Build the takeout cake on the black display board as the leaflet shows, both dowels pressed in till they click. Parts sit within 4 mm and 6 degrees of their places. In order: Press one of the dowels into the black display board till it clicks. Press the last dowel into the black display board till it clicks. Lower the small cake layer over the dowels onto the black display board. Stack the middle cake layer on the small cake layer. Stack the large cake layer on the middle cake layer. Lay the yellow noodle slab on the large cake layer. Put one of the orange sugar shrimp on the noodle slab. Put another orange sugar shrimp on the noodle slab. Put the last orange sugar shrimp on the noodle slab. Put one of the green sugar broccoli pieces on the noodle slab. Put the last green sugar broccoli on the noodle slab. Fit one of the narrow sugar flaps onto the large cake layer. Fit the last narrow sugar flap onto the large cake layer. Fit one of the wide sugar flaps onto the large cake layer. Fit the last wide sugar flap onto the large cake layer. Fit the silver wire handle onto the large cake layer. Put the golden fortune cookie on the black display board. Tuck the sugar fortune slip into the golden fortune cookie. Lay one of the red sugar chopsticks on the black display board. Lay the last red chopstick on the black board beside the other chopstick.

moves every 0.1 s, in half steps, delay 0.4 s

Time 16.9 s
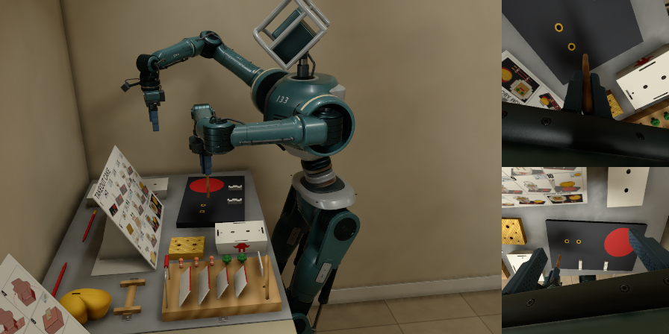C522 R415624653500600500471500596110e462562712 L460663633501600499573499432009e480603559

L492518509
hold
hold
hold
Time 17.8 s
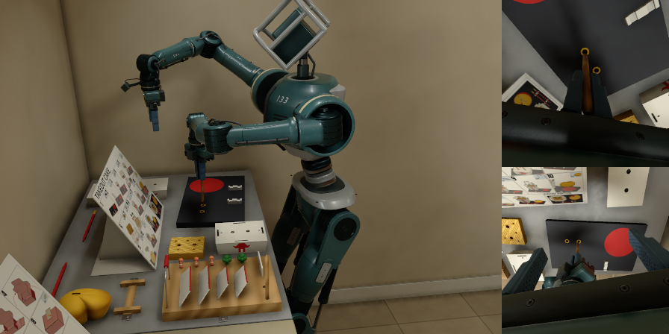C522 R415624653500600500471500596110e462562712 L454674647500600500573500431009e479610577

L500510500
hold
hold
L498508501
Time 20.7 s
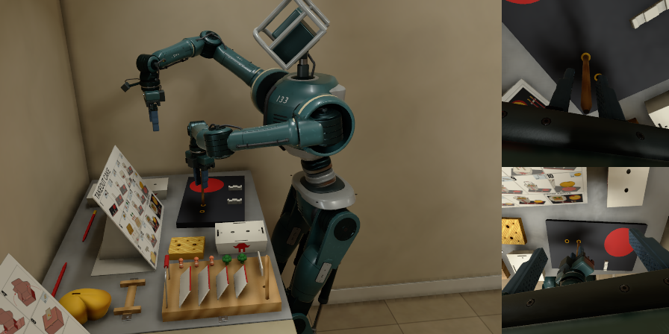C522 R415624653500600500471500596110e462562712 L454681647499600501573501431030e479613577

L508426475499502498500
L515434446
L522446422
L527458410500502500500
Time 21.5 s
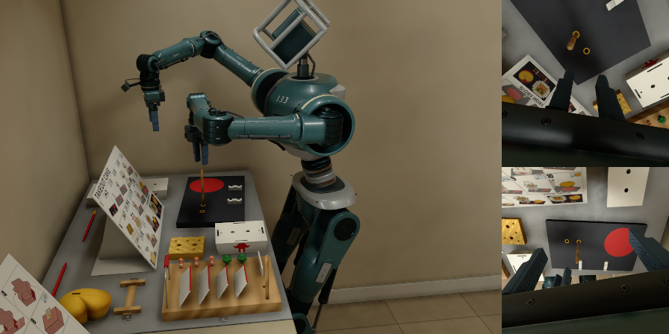C522 R415624653500600500471500596110e462562712 L457654636499600501572501431030e479599564

L529486400499504498500
L528488399499504498500
L528490399499504498500
L528494402499504498500e570498424
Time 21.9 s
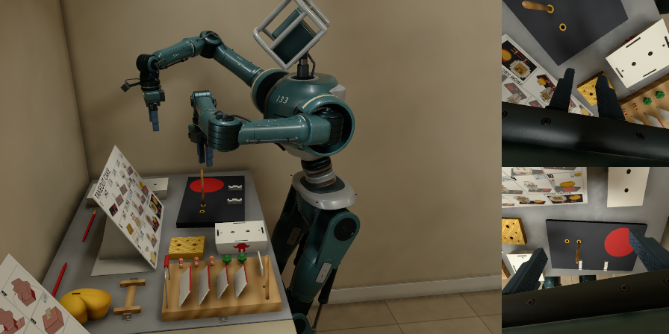C522 R415624653500600500471500596110e462562712 L463647616499600501570501429030e486596544

L528496402499504498500e578500425
L526498400500504500500e583504434
L529502400500504500500
L529508400499504498500
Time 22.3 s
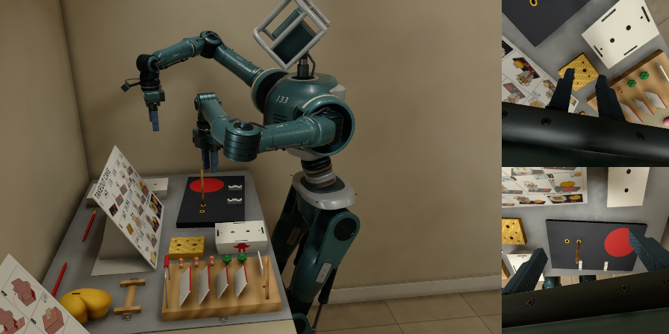C522 R415624653500600500471500596110e462562712 L470644594499600501568501427030e499596524

L526514409
L522522420500502500500
L516526440
L511526463
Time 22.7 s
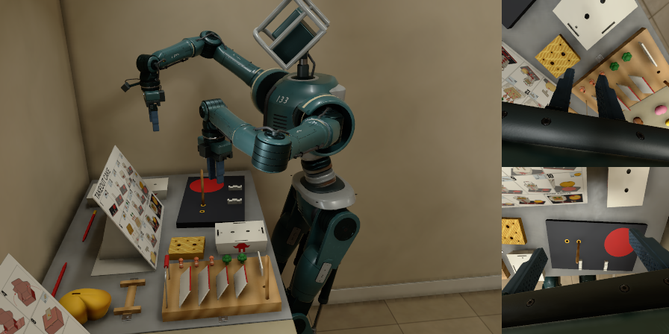C522 R415624653500600500471500596110e462562712 L476644572499600501566501425030e518597509

L503520482
L501510494
hold
hold
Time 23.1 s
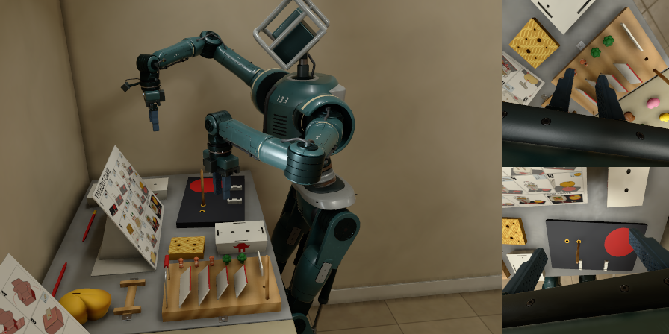C522 R415624653500600500471500596110e462562712 L481648554499600501564501424030e535601502

B500502501
B500506506
B501513512
B501520518
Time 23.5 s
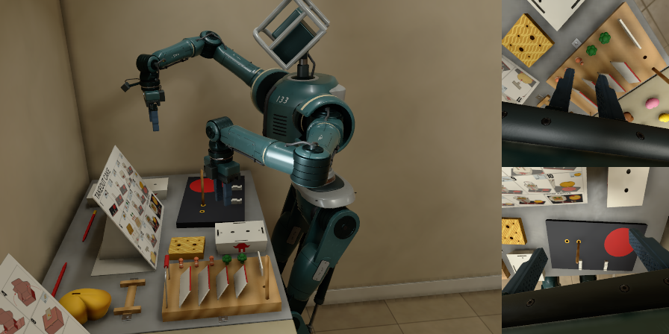C522 R415624653500600500471500596110e462562712 L482651552500600501564501424030e537602501

L502502496500500500500 B501525523
B502529527
B502532530
B502534531
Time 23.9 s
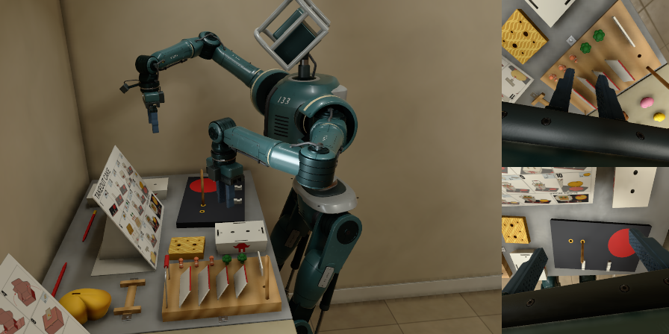C522 R415624646500600500469500595110e461562707 L485651547500600500566500425030e540602498

L500500500 B501533530
B501531529
B501528526
B502524522
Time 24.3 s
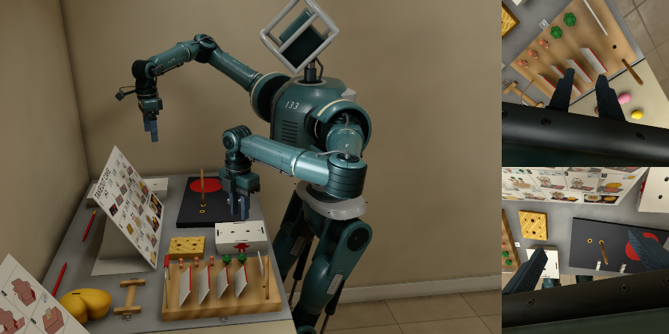C522 R418624621500600500461500592110e459562688 L496651529500600500572500431030e554602486

B501519518
B501512512
B500505505
hold
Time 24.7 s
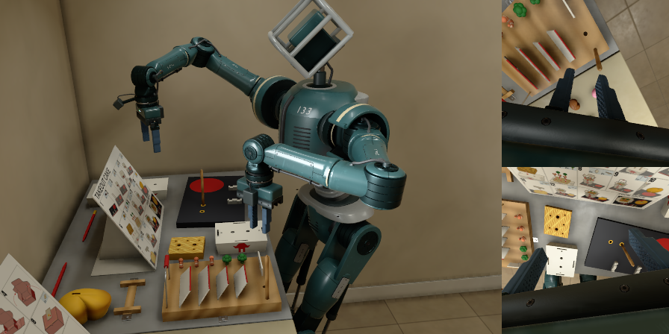C522 R424624597500600500453500588110e458562666 L509651511500600500578501437030e571602473

hold
hold
hold
hold
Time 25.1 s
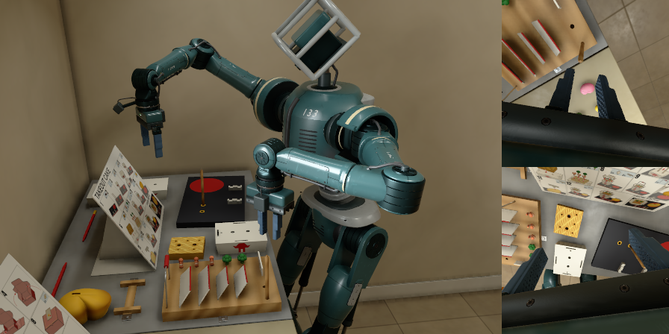C522 R426624589500600500451500587110e458562657 L513651506499600500580501440030e578602468

hold
L496512501
L493526504500502500500
L494544502
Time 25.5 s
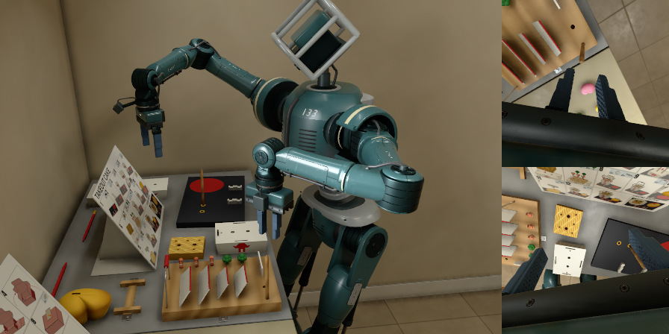C522 R426624589500600500451500587110e458562657 L513651506500600500580500440030e578602469

L497552500
L500544500
L500530500
L500514500
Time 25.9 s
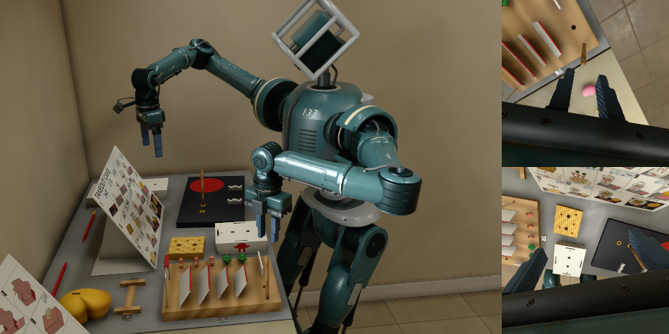C522 R426624589500600500451500587110e458562657 L512655506500600500579500439030e577603469

L500504500
hold
hold
hold
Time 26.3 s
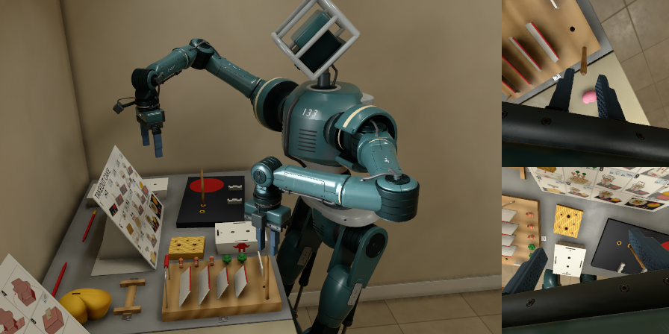C522 R426624589500600500451500587110e458562657 L512663506500600500579500439030e577606469

R498500501
R497496505498504501500
R493492511498508501500
R490490516496510501500
R487486521494512502500e512490521
R485482528494516502500e516486526
R484478534494520502500e516488531
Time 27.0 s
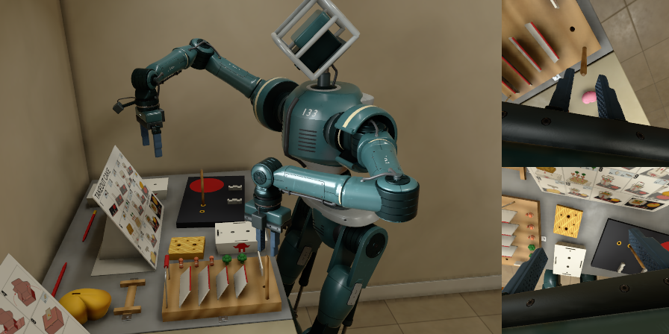C522 R425623590499600500452500588110e458562658 L512663506500600500579500439030e577607469

R481478539491524502500e518490537
R479476543488526502500e523490543
R480474548486530501500e527492548
R480474551483532501500e528496552
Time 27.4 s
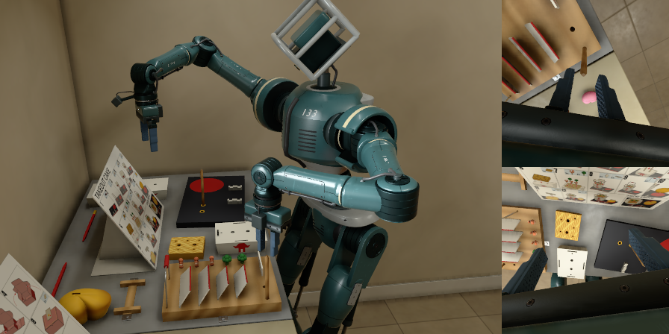C522 R423620595498600496460503592110e461561662 L512663506500600500579500439030e577607469

R481474555482534500500e530500555
R482474557479536499500e532504557
R483476558477536498500e534508560
R488480557473536496500e534514560
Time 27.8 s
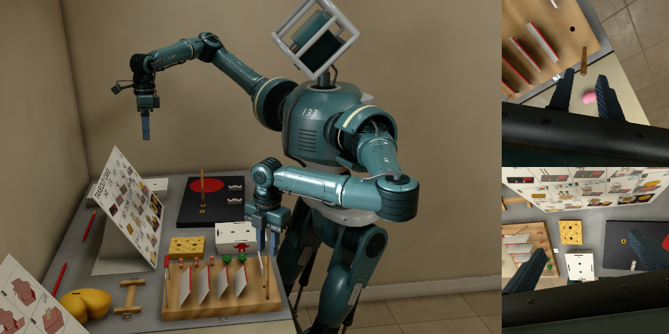C522 R418615604495599488479511597110e465559672 L512663506500600500579500439030e577607469

R489484556471538493500e535522562
R492488550468538490500e534530560
R493492545464538488500e533538558
R498498538462536485500e530546555
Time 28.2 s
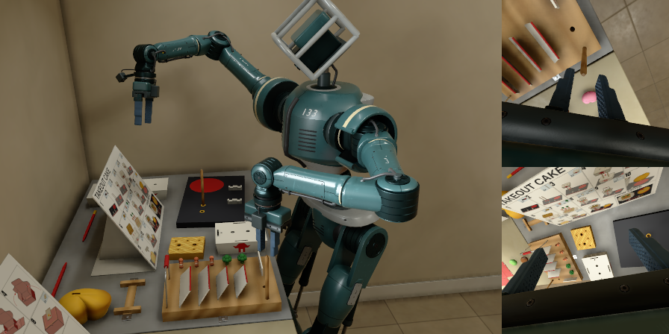C522 R414609617490596474506527596110e472560684 L512663506500600500579500439030e577607469

R500502528460534483500e526552551
R498504517458532480500e521558545
R501504504455528477500e515562537
R502506493456524475500
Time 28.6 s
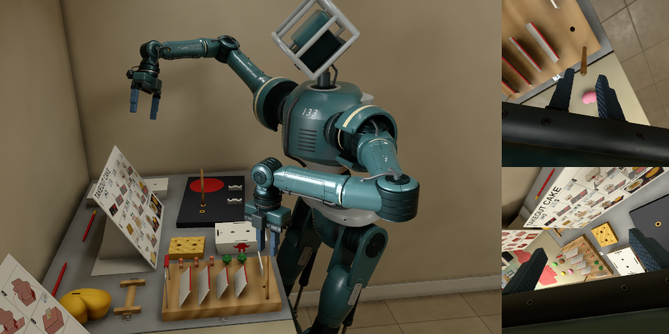C522 R412607628486588454535548580110e480566698 L512663506500600500579500439030e577607469

R505506478454520473500
R506504464456514472500e493574514
R509504454459508472500e487574506
R510514453469500479500e479564497
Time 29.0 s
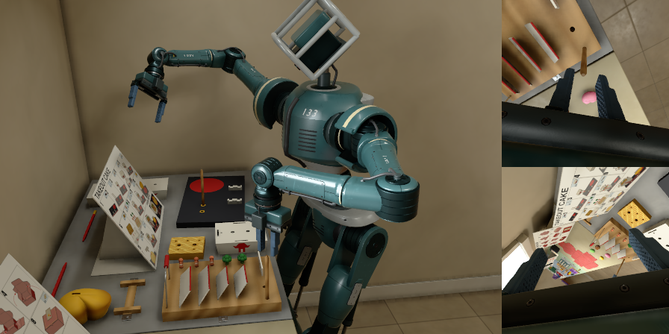C522 R412607632484571432560562551110e485579708 L512663506500600500579500439030e577607469

R513528456484490490500
R515544462498480504500e472550485
R517558468510474515500e472538482 Le499496498
R520562471515470521500e471528480
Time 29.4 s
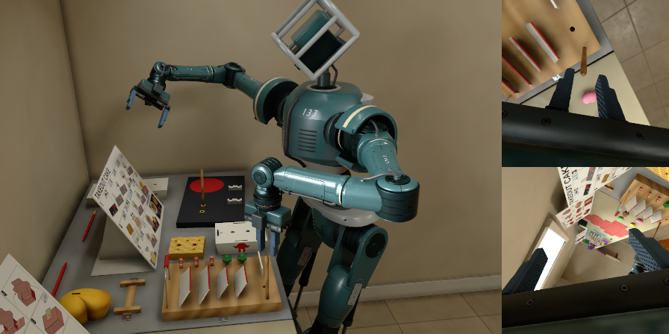C522 R413609625487548413577560522110e484595712 L512663506500600500579500439030e577607469

R521560469518466522500e467522476
R522558467519464523500e463512471
R522552467519464523500e465504470
R521548469520464525500e466502468
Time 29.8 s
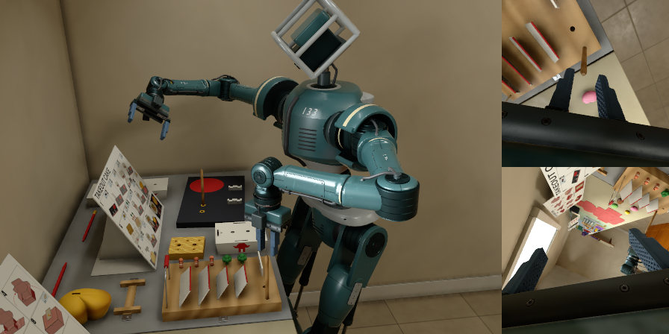C522 R417618617499545411574561530110e478606708 L512663506500600500579500439030e577606469

R520544473522462526500e465494467
R516540479523462525500e466490466
R512534483523464525500e469488466
R508530488523464525500e470478467
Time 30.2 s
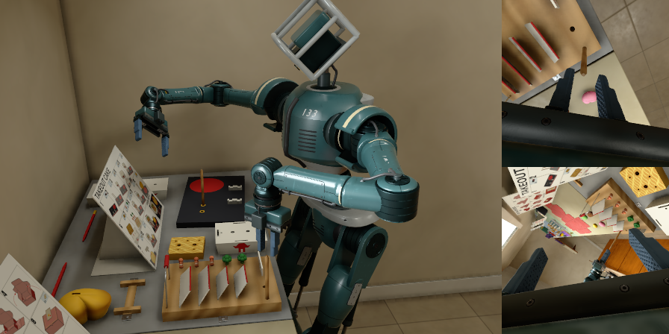C522 R421630609513557419551566555110e471609702 L512663506500600500579500439030e577607469

R505524496525466524500e474474469
R498518501525468524500e479472471 Le502498499
R497516505525470524500e483468473
R493512511526472522500e487468477
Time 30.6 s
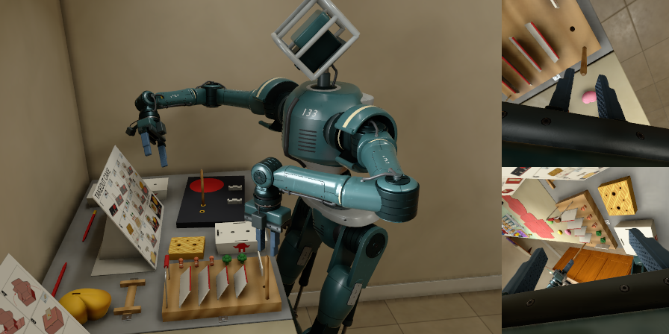C522 R425639604522573436519561577110e463607695 L512663506500600500579500439030e577606469

R489506515525474521500e487464475
R486502517524478519500e491466479
R484498521522480518500e493470482
R484496521521480516500e496470485
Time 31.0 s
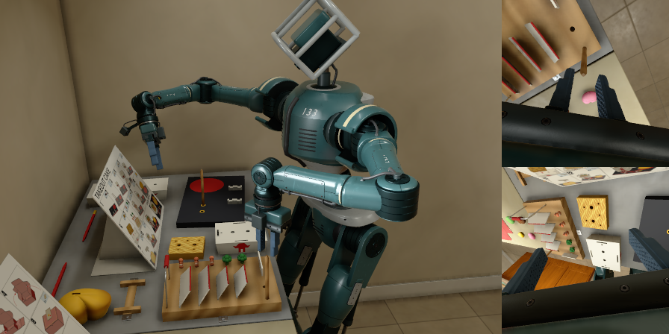C522 R425644604521588456489546588110e458601688 L512664506500600500579500439030e577606469

R484494521520484515500e497466484
R484492521519486513500e499470486
R485490520517488512500e500478490
R486492517515490508500e500480490
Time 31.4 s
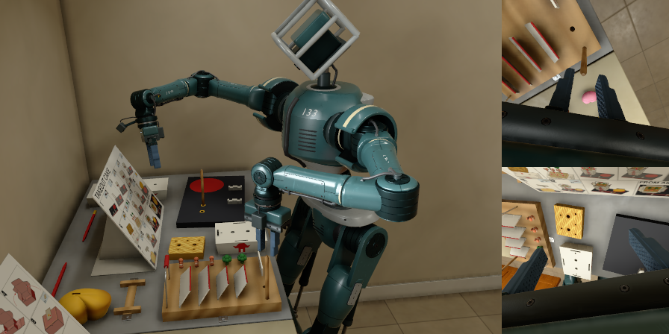C522 R422644608513596476467527591110e456594683 L512663506500600500579500439030e577606469

R489492515512492508500e501480492
R492492512509494505500e502484496
R495494509507496505500e500492497
R495498507e500494497
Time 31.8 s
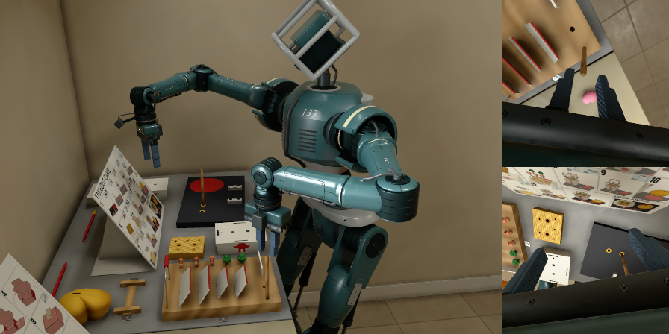C522 R419643612505600491455510589110e456588681 L512663506500600500579500439030e577606469

R497500503501500502500
hold
hold
hold
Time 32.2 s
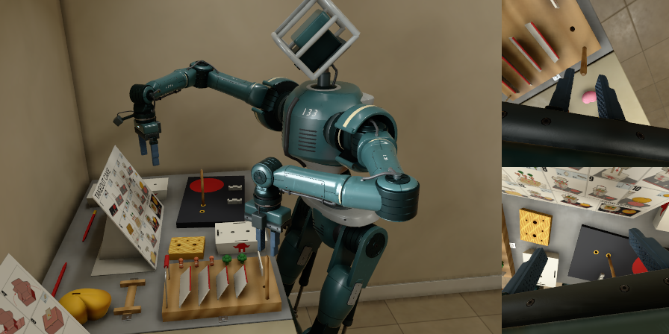C522 R417641615500600499450501587110e456584679 L512663506500600500579500439030e577606469

hold
Re503480495
Re506468492
Re506470492
R501500502
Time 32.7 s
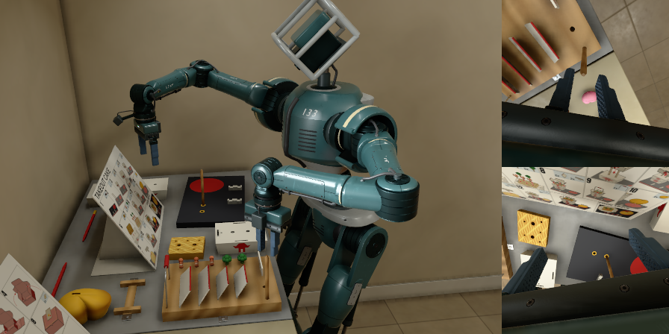C522 R416641616500600500450500587110e456584679 L512663506500600500579500439030e577606469

hold
hold
hold
L501498502
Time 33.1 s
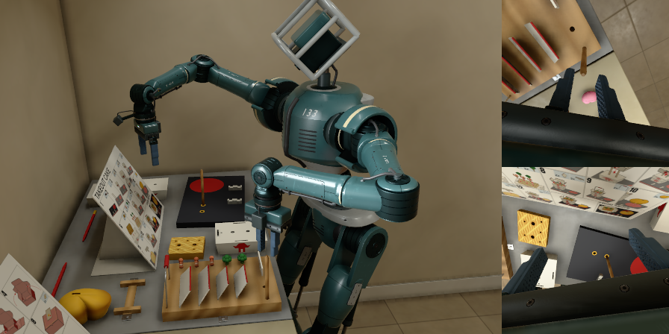C522 R416641615500600500450500587110e457579678 L512663506500600500579500439030e577607469

hold
hold
hold
L493510495503500497500
L490522490506500495500
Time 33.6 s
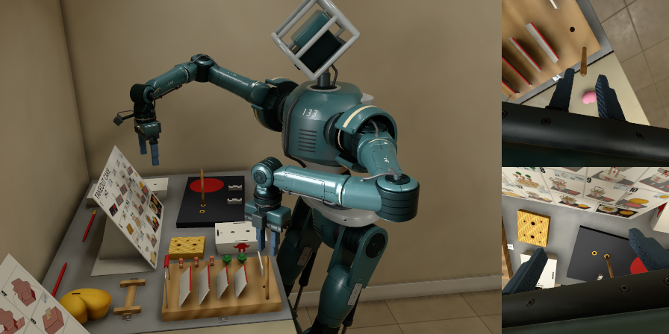C522 R416641616500600500450500587110e458578678 L512663507500600500579500439030e577606469

L492534494
L499538498
L501540502500500500500
L501542502
L501542502
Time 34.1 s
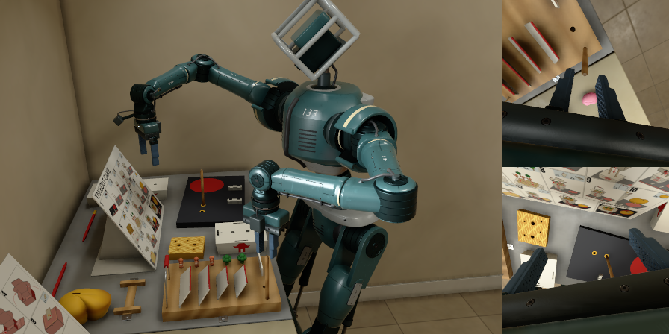C522 R416641616500600500450500587110e458578678 L511665506502600502579500439030e576607469

L500538500
L500534500
L501530502
L501518502
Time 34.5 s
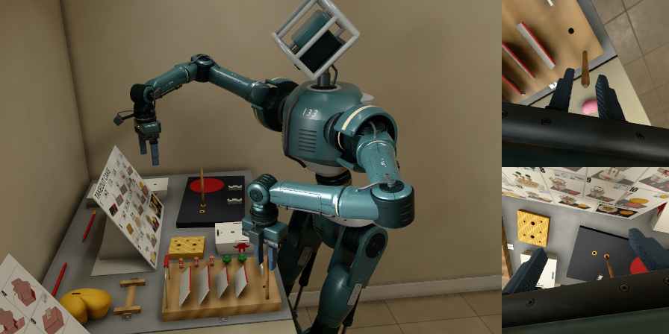C522 R416641616500600500450500587110e458578678 L511674506502600503579500439030e576611469

hold
hold
L500500500500500500470
hold
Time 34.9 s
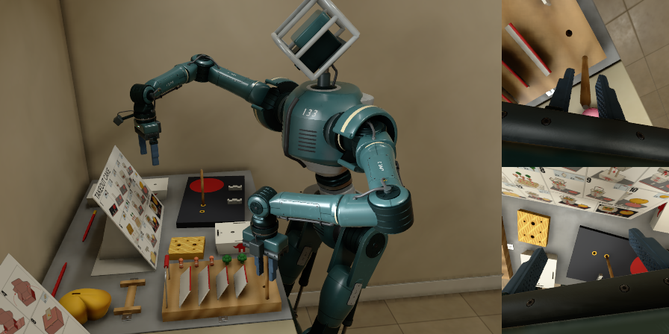C522 R416641616500600500450500587110e458578678 L511682506502600503579500439030e575614469

hold
hold
hold
hold
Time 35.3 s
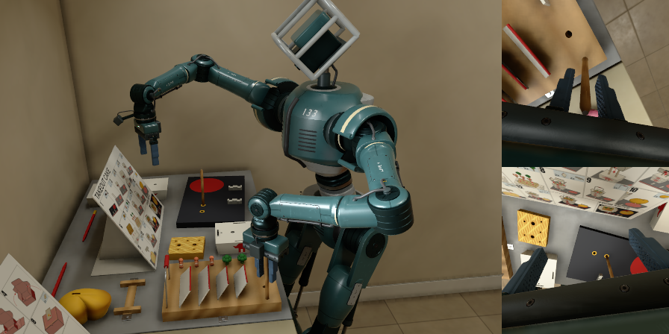C522 R416641616500600500450500587110e458578678 L511683506502600503579500439025e575614469

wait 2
L500482500
L500464500
L498454501
L495448509e489474499
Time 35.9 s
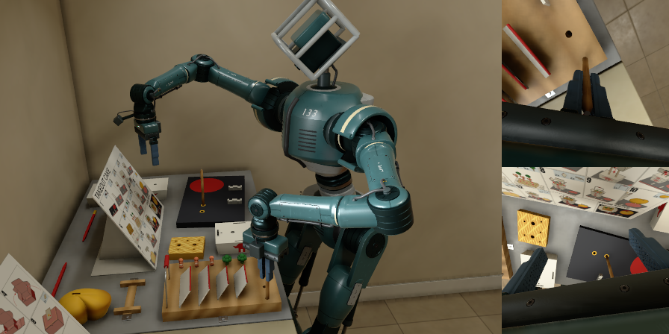C522 R416641616500600500450500587110e458578678 L511683506502600503579500439009e575614469

L482442535500498500500e463474502
L467440561499496498500
L457450580499492498500
L452460589500490500500
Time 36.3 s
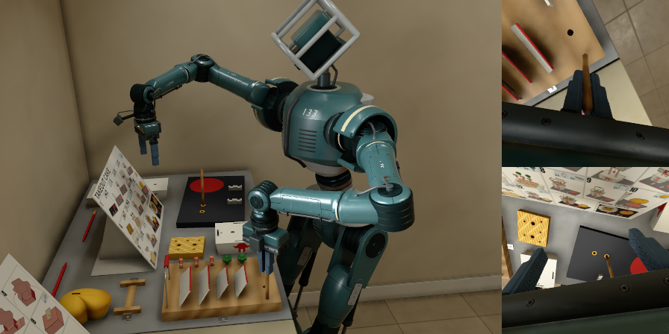C522 R416641616500600500450500587110e458578678 L511676506502600503579500439009e576612469

L452470592498490501500
L451476595498490501500
L450480596500488500500
L450482596500488500500
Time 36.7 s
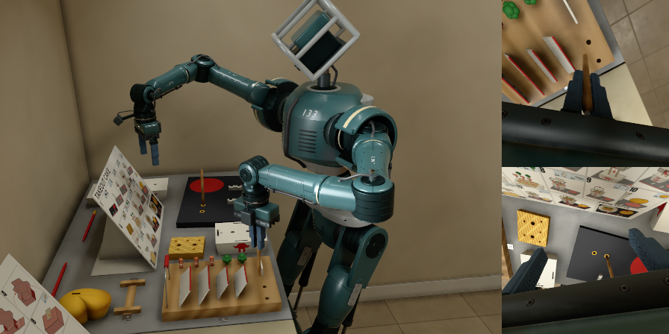C522 R416641616500600500450500587110e458579678 L505664518502600502581499442009e563607471

L450486596500488503500
L450490596500490503500
L448494595498490501500
L450496596498488501500
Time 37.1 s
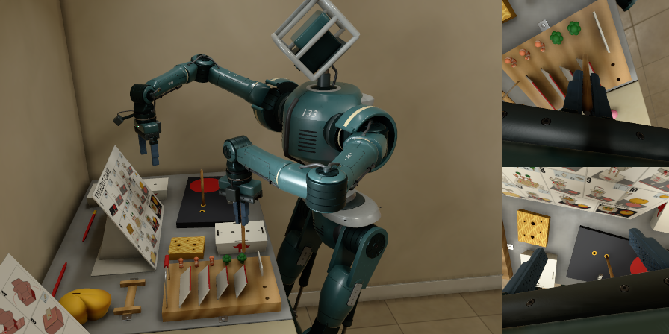C522 R416641616500600500450500587110e458579678 L494658538502600501586499449009e540606480

L450502596500488503500
L448508595500490503500
L454518585501492502500
L461526572501494502500
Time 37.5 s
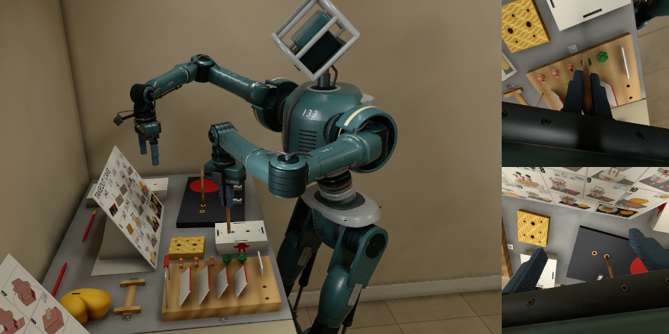C522 R416641616500600500450500587110e458579678 L482656560502600501590499456009e521604496

L473530549
L485528526
L493516511
hold
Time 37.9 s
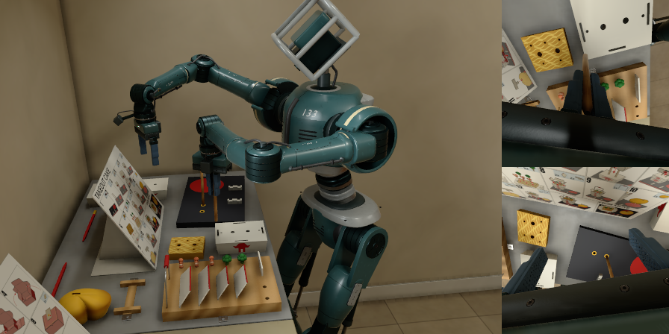C522 R416641616500600500450500587110e458579678 L471658580501600500593499464009e509605516

hold
hold
B501499496
B503496484
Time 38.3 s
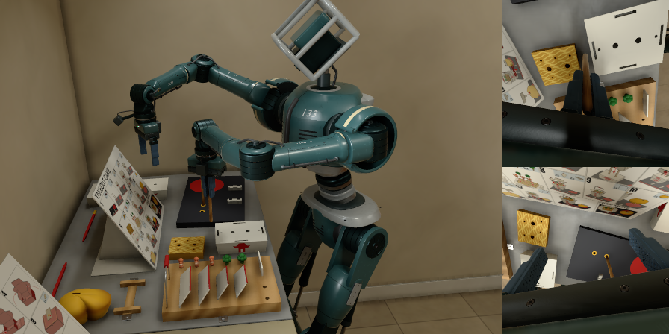C522 R416641616500600500450500587110e458579678 L467663588500600500594500465009e506607523

B506492468
B509488453
B511486442
B512484435
B512483432
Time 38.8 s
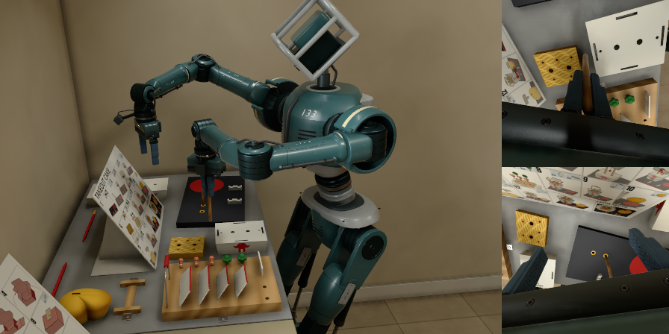C522 R416641618500600500452500588110e458579681 L467663589500600501593500463009e504607525

B512484435
B511486442
R500498497502500499500 B509489453
R500498497 B506492467
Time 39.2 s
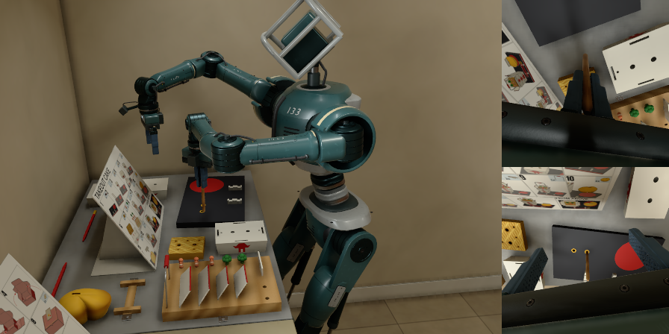C522 R414641646500600500467500594110e466579700 L459663609500600500585500448009e485607539

B503496485
hold
hold
hold
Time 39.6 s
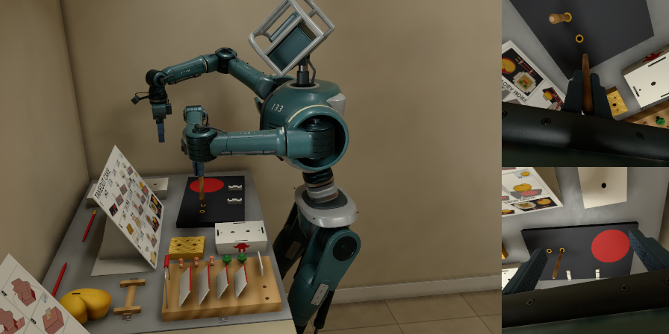C522 R417641675500600500484500599110e478579719 L455663631501600500575500434009e468607557

hold
L498512504
L497526505
L497544503
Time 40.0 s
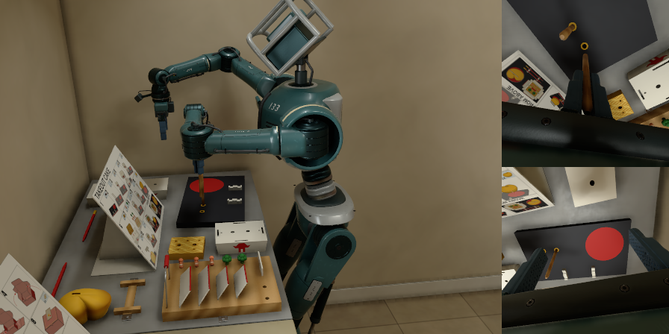C522 R418641679500600500487500599110e480578721 L454663634500600500573500432009e466607560

L498552501
L500544500
L500528500
L502516499
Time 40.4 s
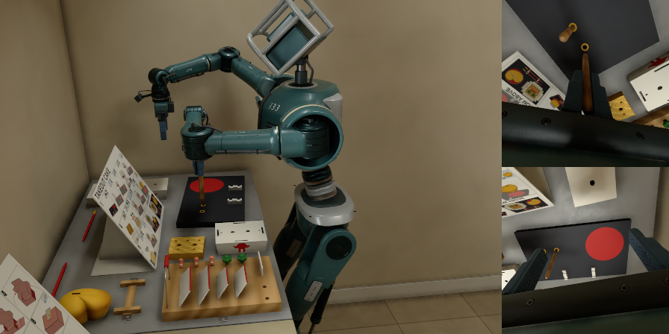C522 R418641679500600500487500599110e480578721 L454666634501600500573500432009e466609561

hold
hold
hold
L500508503
